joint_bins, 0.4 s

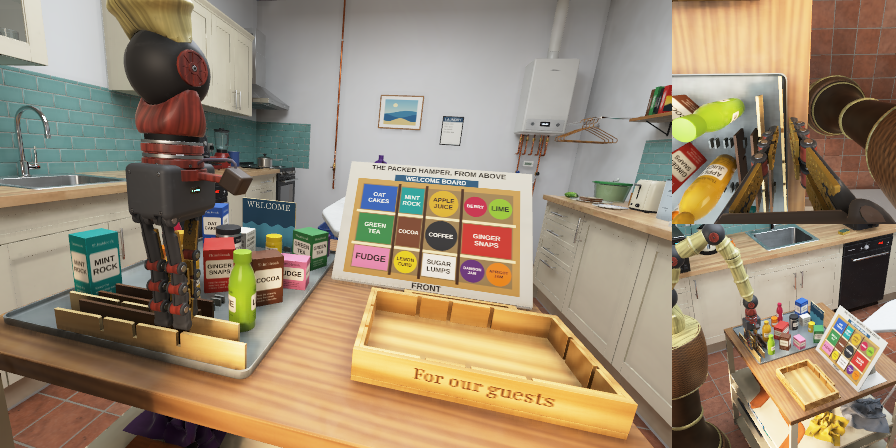R joints 38 19 34 111 -1 16 -108, 371 -270 83, 0 0 -100, -94 33 0, 18. Torso joints 361. Base. Camera -22 -403 288, 96 -14 -22, -13 -99 7

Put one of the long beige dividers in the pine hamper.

128 133 130 125 128 125 129 34 128 128 128 128
